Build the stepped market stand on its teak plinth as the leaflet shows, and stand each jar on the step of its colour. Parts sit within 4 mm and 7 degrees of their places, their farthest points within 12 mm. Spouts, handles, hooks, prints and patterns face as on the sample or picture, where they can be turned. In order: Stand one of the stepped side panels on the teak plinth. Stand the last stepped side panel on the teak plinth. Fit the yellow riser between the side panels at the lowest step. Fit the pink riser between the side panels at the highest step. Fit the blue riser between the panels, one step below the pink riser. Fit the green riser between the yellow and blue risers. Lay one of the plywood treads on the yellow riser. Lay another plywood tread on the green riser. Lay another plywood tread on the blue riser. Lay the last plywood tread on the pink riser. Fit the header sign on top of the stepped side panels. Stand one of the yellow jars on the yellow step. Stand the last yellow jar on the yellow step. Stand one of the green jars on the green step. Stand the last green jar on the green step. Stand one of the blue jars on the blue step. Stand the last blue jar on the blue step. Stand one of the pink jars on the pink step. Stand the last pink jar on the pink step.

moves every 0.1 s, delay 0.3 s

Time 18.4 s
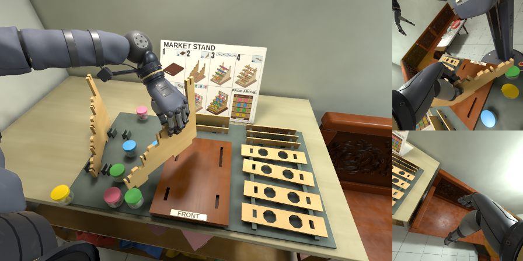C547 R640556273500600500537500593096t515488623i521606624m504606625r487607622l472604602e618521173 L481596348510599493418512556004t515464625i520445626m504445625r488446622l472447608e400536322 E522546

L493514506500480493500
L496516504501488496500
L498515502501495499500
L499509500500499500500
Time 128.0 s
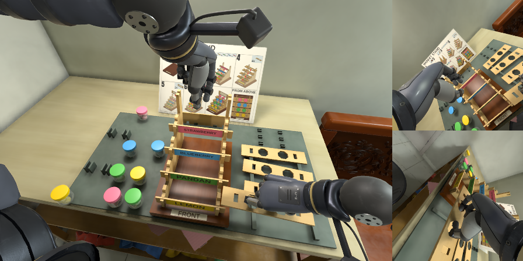C547 R540617306503594534402497518017t517524607i517568608m506544563r490541557l478542551e630563253 L503558333499600500463500407013t514467624i524439625m506439625r490460566l478461559e413509318 E522546

R451493510501499498500
R452497510501499499500
R455503510
R461510510
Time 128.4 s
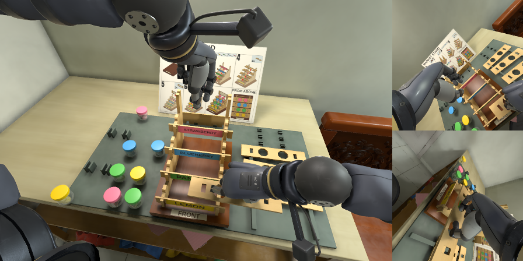C547 R519611310504594534401499516018t517524607i517568608m506545563r490543556l478542551e616564274 L503558333499600500463500407013t514467624i524439625m506439625r490460566l478461559e413509318 E522546

R473517508e474512516
R484521505e483511508
R493519502e493510502
R498514500e497509499
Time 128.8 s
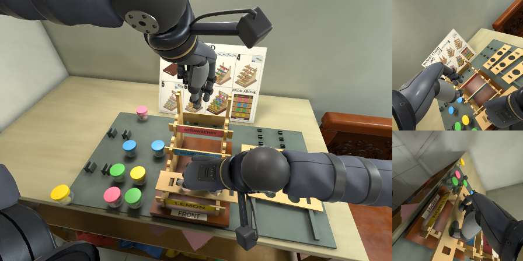C547 R501614314505594534401500515018t517524607i517568608m506545563r490543556l478542551e601569286 L503558333499600500463500407013t514467624i524439625m506439625r490460566l478461559e413509318 E522546

R501508500e500506498
R501502500e500502499
Re499500500
hold
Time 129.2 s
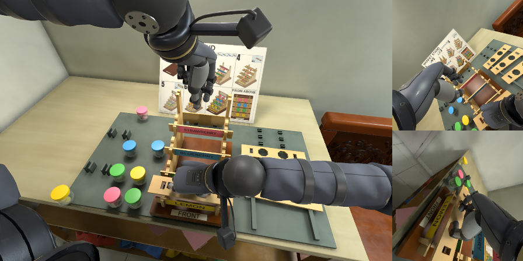C547 R498621315505594534401499515018t517524607i517568608m506545563r490543556l478542551e599572286 L503558333499600500463500407013t514467624i524439625m506439625r490460566l478461559e413509318 E522546

hold
R500499500499500499500
R500499500498500499500
R499499500497499499500
R499499501497499499500
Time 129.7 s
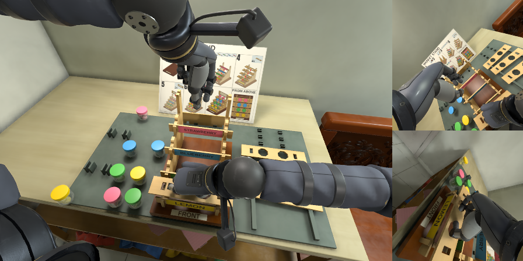C547 R498621315505594534401500515018t517524607i517568608m506545563r490543556l478542551e598572286 L503558333499600500463500407013t514467624i524439625m506439625r490460566l478461559e413509318 E522546

R500501502
R501503502
R500505501
R500505501
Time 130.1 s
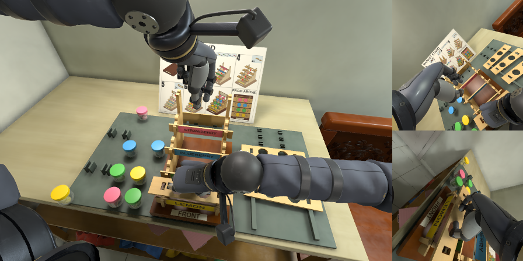C547 R498621316506595531401502515018t517524607i517568608m506545563r490543556l478542551e598571287 L503558333499600500463500407013t514467624i524439625m506439625r490460566l478461559e413509318 E522546

R500506501
R501506501
R500505501
R500505501
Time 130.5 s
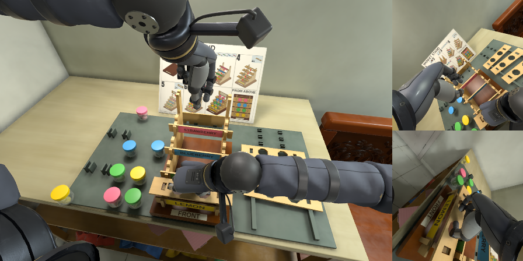C547 R498624316506595531401502515018t517524607i517568608m506545563r490543556l478542551e598572287 L503558333499600500463500407013t514467624i524439625m506439625r490460566l478461559e413509318 E522546

R500505500
R500505500
hold
hold
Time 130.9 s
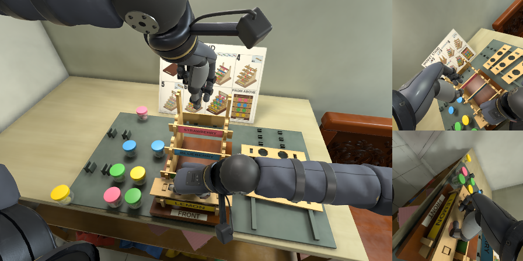C547 R498626317506595531401502515018t517524607i517568608m506545563r490543556l478542551e597573287 L503558333499600500463500407013t514467624i524439625m506439625r490460566l478461559e413509318 E522546

Ri501492497
R500499500t500503499i501496499
Rt500499500i500501500
Rt500498500i500502500
Rt499496500i499503500
Rt499495501i499504500
Rt499496500i499505500m500499504r500499502l500499501
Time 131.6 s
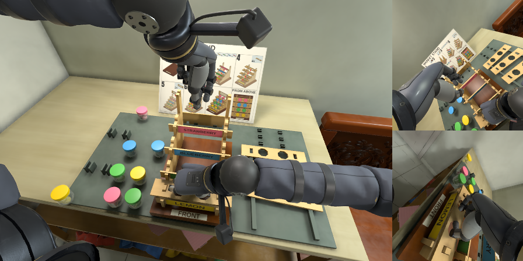C547 R498626317506595531401502515020t517522607i517570608m506545563r490543556l478542551e597574287 L503558333499600500463500407013t514467624i524439625m506439625r490460566l478461559e413509318 E522546

Rm500499506r500498506l500500503
R500499500t500500499m500500506r500499505l500499503
R500492500i500501499m500500506r500499503l501498506
R502485499m500499505r500500502
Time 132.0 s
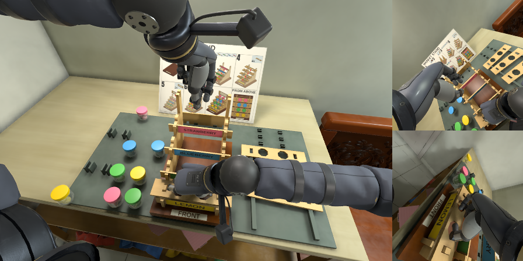C547 R498626317506595531401502515027t516518607i516575608m506544567r490541560l478541553e597574286 L503558333499600500463500407013t514467624i524439625m506439625r490460566l478461559e413509318 E522546

R510482496m500499504l500500503
R522483493r500500502l500500502
R536487491499501500500m500500501r499500502
R546492491498501500500m500500501
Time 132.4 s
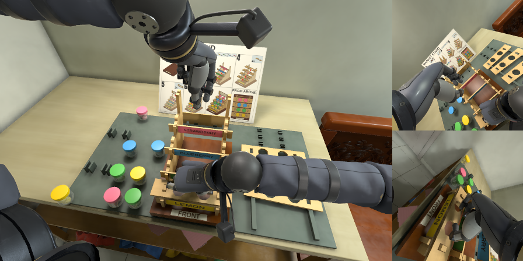C547 R501620316506595531401502514026t516518606i516576607m506543573r490541563l478539558e600570286 L503558333499600500463500407013t514467624i524439625m506439625r490460566l478461559e413509318 E522546

R552497494497502501500r500500502
R554502497496503502500
R555506501495503501500r500499501
R555509504495503501500r500499501
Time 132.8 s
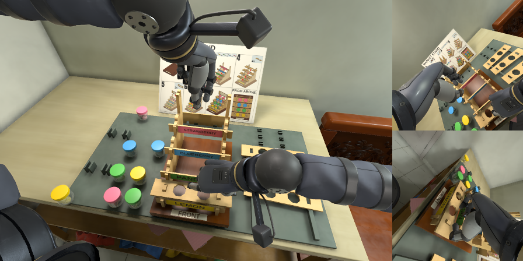C547 R521617313506596528401501517026t516518606i516576607m506543574r490541565l478539559e615566274 L503558333499600500463500407013t514467624i524439625m506439625r490460566l478461559e413509318 E522546

R554512507496502501500e523495463
R552515509497502501500e517497468
R550516512498502501500
R545518512
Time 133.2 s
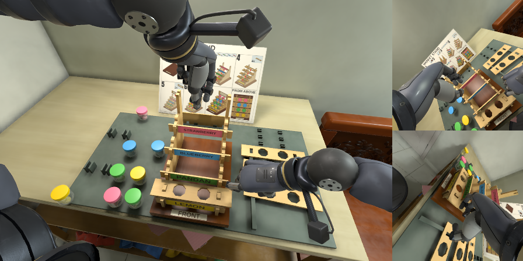C547 R544622315505598522402500521026t516518606i516576607m506543574r490540566l478539559e628564257 L503558333499600500463500407013t514467624i524439625m506439625r490460566l478461559e413509318 E522546

R537519511
R528517510
R516515506
R507513503
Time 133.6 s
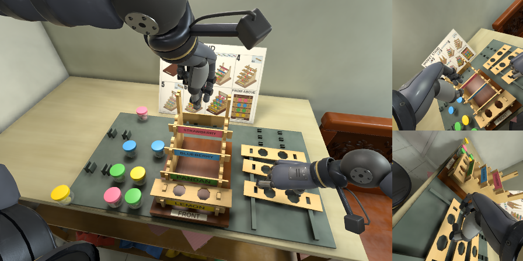C547 R561629319504598520402499522026t516518606i516576607m506543574r490540566l478539559e632566247 L503558333499600500463500407013t514467624i524439625m506439625r490460566l478461559e413509318 E522546

R502508501
hold
hold
hold
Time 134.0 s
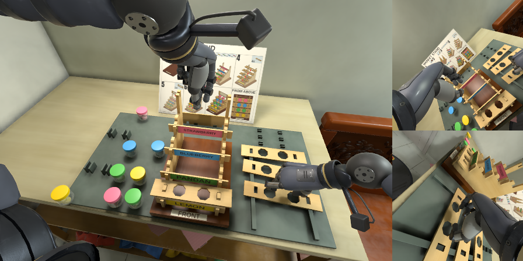C547 R565634321504598520402499522026t516518606i516576607m506543574r490540566l478539559e632569246 L503558333499600500463500407013t514467624i524439625m506439625r490460566l478461559e413509318 E522546

R499504500499500500500
R499508500
R499510500499500500500
R500509500
R500507500
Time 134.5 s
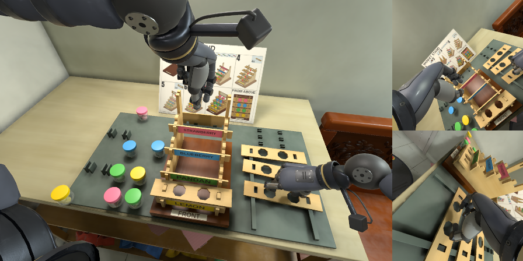C547 R565636321504598519402500522026t516518606i516576607m506543574r490540566l478539559e632569247 L503558333499600500463500407013t514467624i524439625m506439625r490460566l478461559e413509318 E522546

R500505500
hold
hold
hold
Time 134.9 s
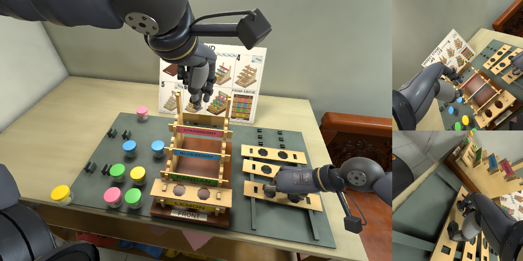C547 R565639321504598519402500522026t516518606i516576607m506543574r490540566l478539559e631571247 L503558333499600500463500407013t514467624i524439625m506439625r490460566l478461559e413509318 E522546

R501501499t501505500i501495500
R501502499
Ri501495500
Ri500495501
hold
Rt500497500i500499500
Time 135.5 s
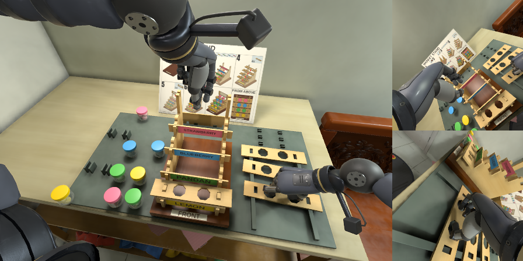C547 R565639321504598519402500522020t516522606i517571607m506543574r490540566l478539559e631571247 L503558333499600500463500407013t514467624i524439625m506439625r490460566l478461559e413509318 E522546

R501501500501500500500t500501499i501497498m500500499r500500499
Rt500505498i501495497m500500497r500500497l501500497
R500500500500500500500t501507498i501493497
Rm500500497r500500497
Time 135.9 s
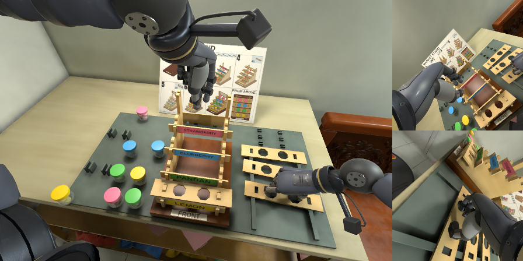C547 R565639321504598519402500522019t516522606i517568608m506543574r490540566l478539559e631571247 L503558333499600500463500407013t514467624i524439625m506439625r490460566l478461559e413509318 E522546

R500499500t501507498i501491497m500500497r500500497l501501498
R500493500m500500497r500500497l501501498
R499484500t500506498m500500497r500500497l500500498
R498472499m500500497r500500497l500500498e503485500
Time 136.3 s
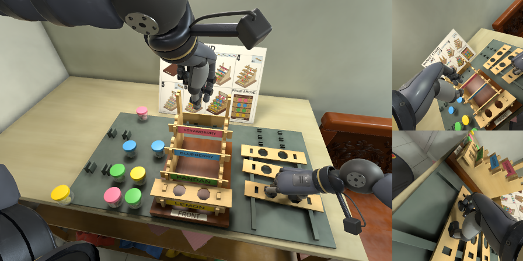C547 R565639321505598519402500522017t517524606i517568607m506544570r490540562l479539556e631571247 L503558333499600500463500407013t514467624i524439625m506439625r490460566l478461559e413509318 E522546

R494464498e504481500
R483460496m500500497r500501498l500501498
R472459493
R462463493
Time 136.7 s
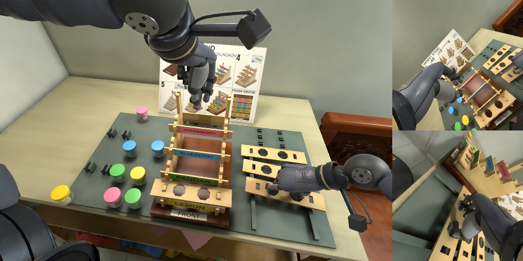C547 R564628320504598520402500522017t517524607i517568607m506544566r490540559l479540553e632565246 L503558333499600500463500407013t514467624i524439625m506439625r490460566l478461559e413509318 E522546

R456469494500499500500m500501498r499501499l500501499
R452475497499498500500e484487534
R450479501499498500500e479487539
R448484504500498500500r500501499e474487542
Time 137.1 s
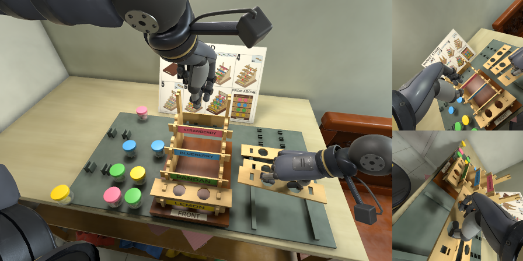C547 R549613318505598520402500521017t517524607i517568607m506544564r490541557l478541552e630559254 L503558333499600500463500407013t514467624i524439625m506439625r490460566l478461559e413509318 E522546

R448487507500498500500
R448491511500498500500
R449495515500498501500
R452501518501498501500
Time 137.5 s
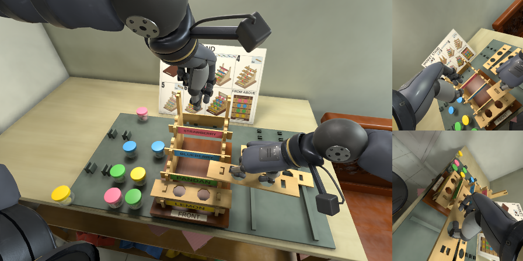C547 R530606318505598519402501519018t517524607i517568607m506545563r490542556l478542551e619554271 L503558333499600500463500407013t514467624i524439625m506439625r490460566l478461559e413509318 E522546

R457505519
R466511518501499501500e468506522
R476515514e478506514
R488516508e487509507
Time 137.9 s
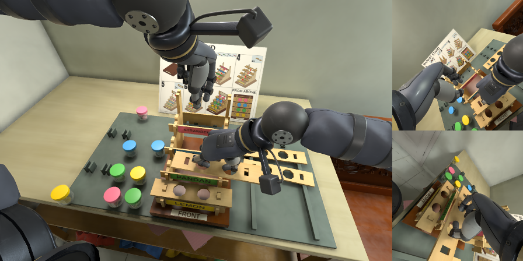C547 R509605325504598519401501516018t517524607i517568607m506545563r490542556l478542551e603555286 L503558333499600500463500407013t514467624i524439625m506439625r490460566l478461559e413509318 E522546

R497514503
R501508501
hold
hold
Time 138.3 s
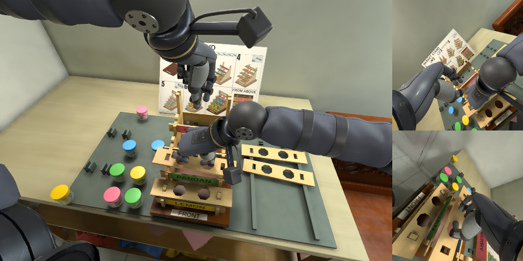C547 R500612330503598519401500515018t517524607i517568607m506545563r490542556l478542551e596559290 L503559333499600500463500407013t514467624i524439625m506439625r490460566l478461559e413509318 E522546

hold
R500500499499500499500
R500499499499499498500
R500499499498498498500t499507497r500501499
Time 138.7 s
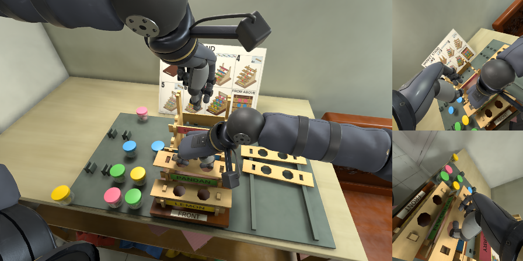C547 R500613330503598520401500515018t517524607i517568607m506545563r490542556l478542551e596559290 L503559333499600500463500407013t514467624i524439625m506439625r490460566l478461559e413509318 E522546

R499499500498498498500
R500501501
R501503502499499499500
R501504502
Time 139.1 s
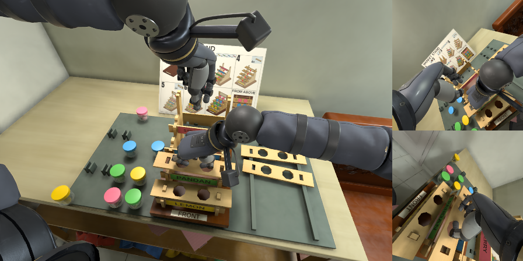C547 R500613330505598517401503513018t517524607i517568608m506545563r490543556l478542551e595559291 L503559333499600500463500407013t514467624i524439625m506439625r490460566l478461559e413509318 E522546

R500505501500500500500
R500505501
R500506501
R500506501
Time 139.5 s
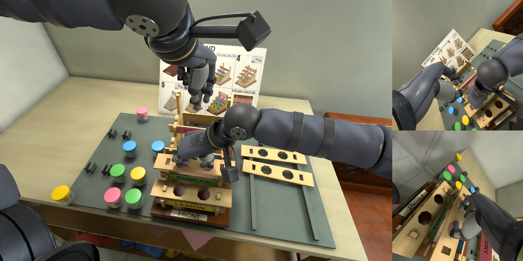C547 R500614331506598516401504512018t517524607i517568608m506545563r490543556l478542551e594559291 L503559333499600500463500407013t514467624i524439625m506439625r490460566l478461559e413509318 E522546

R500505500
R500505500
R500505500
R500504500t499506497i502492498
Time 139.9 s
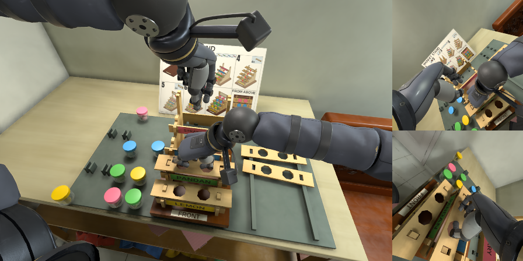C547 R500617331506598517401504513018t517524607i517568608m506545563r490543556l478542551e594561291 L503559333499600500463500407013t514467624i524439625m506439625r490460566l478461559e413509318 E522546

Rt498504497i501494498
Ri501493498
Rt499505497i501492497
Rt499506497i501491497
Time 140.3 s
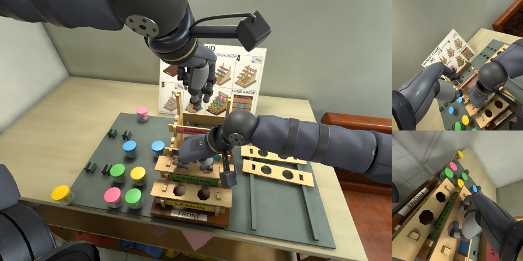C547 R500618331506598517401504513018t517524607i517568608m506545563r490543556l478542551e594562291 L503559333499600500463500407013t514467624i524439625m506439625r490460566l478461559e413509319 E522546

Rt499504498i501494498
R500500500t500501500i500498500
R500499500t500499500i500501500
Rt500497500i500503500
Rt500496500i500504500
Rt499495500i499506499m500500501r500500501l500500501
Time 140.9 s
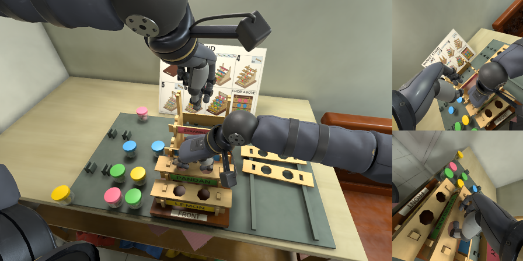C547 R500618331506598517401504513019t516523607i517569608m506545563r490543556l478542551e594562291 L503559333499600500463500407013t514467624i524439625m506439625r490460566l478461559e413509319 E522546

Rm500499505r500498505
Rt500499500m500498507r500496506l501498505
Rm500499507r500498509l500499503
Rm500500506l500499502 L498500501
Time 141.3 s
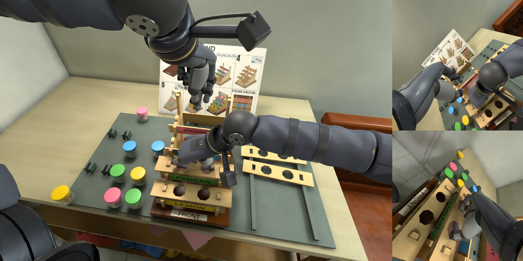C547 R500618331506598517401504513027t515518607i516575607m506544566r490541559l478541552e594562291 L503559333499600500463500407013t514467624i524439625m506439625r490460566l478461559e413509319 E522546

Rm500501504r500500506l501498503 L493499504
R500498500r500501506 L486499507
R500491500m500500501 L476499511500499499500
R502483500m500500501r500501503l500500501 L470499513
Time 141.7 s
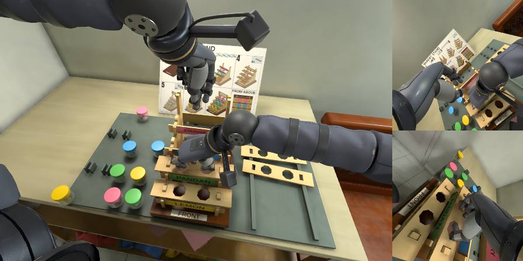C547 R500618331506598517401504512026t516519607i516576607m506543573r490539567l479539557e594562291 L501558334499600500463500407013t514467624i524439625m506439625r490460566l478461559e412510318 E522546

R510477501 L469499512
R521475502r500500499l500501501 L474500510
R535477503r500499497e526486485 L481501506
R546483504499501501500r500499497 L489502503
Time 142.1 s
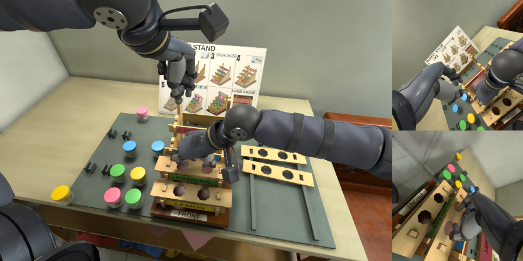C547 R503610331506598517401504513026t516519607i516576607m506544574r490540571l479538559e596559290 L489558339501600500464501407013t514467624i524439625m506439625r490460566l478461559e401518315 E522546

R552491505499503501500r500500498 L495501501
R553499506499503502500r500500498
R553506506500503502500
R552511507500503501500r500500499
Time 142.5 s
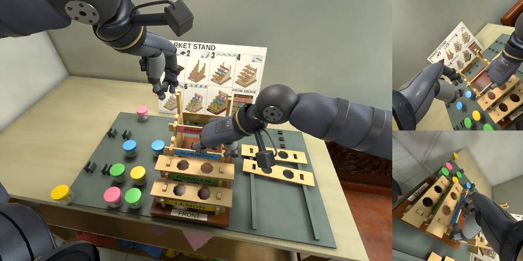C547 R522604333505599516401503515026t516519607i516576607m506544574r490540568l479539559e608555282 L484558340500600500464500407013t514467624i524439625m506439625r490460566l478461559e395523312 E522546

R550515507500503501500r500501499e521508475
R548519507501504501500
R546525507501504500500
R543529507501503499500
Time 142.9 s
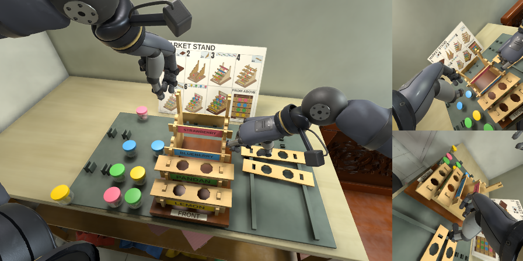C547 R544609337503599516402500520026t516519607i516576607m506544574r490540566l479539559e620559270 L484558340500600500464500407013t514467624i524439625m506439625r490460566l478461559e395523312 E522546

R539532506502503499500
R532533505
R523532504501501499500 L500500500
R514529503e499510498
